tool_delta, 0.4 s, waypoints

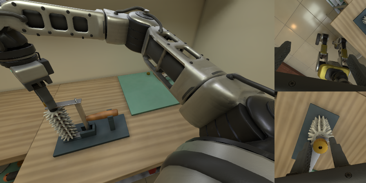R -259 212 237, 0 100 0, -80 0 60, 35. L -396 -30 -27, 0 100 0, 70 0 72, 110. Base. Head -46 37. Camera 1271, 0 60 80, 100 0 0

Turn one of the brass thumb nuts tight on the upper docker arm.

R500500500500500392500 L500500500 B500500500
